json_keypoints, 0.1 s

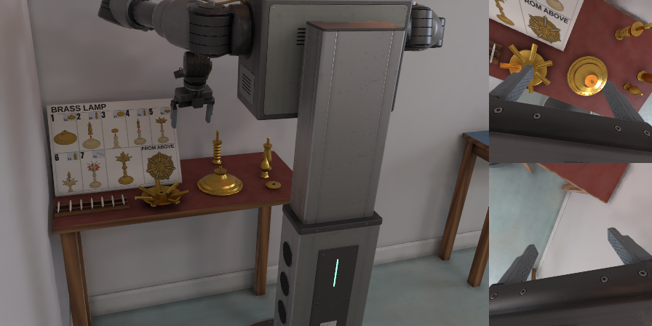R 515 -269 951, 23 13 -96, 73 63 26, 110. L 455 237 944, 24 4 -97, 22 -98 2, 110. Base. Camera -1026 506 1496, 87 -27 -42, -28 -96 4
{"right": {"points": [486.9, -285.0, 1066.4, 467.5, -310.0, 933.6, 562.5, -228.1, 968.0]}, "left": {"points": [426.0, 232.4, 1059.9, 469.5, 173.8, 944.6, 440.8, 300.5, 942.5]}, "base": [0.0, 0.0, 0.000]}

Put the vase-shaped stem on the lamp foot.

{"right": {"points": [486.6, -285.5, 1066.3, 467.4, -310.4, 933.5, 562.3, -228.6, 968.0]}, "left": {"points": [425.9, 231.8, 1060.0, 469.5, 173.3, 944.7, 440.7, 300.1, 942.7]}, "base": [2.3, 0.2, 0.112]}
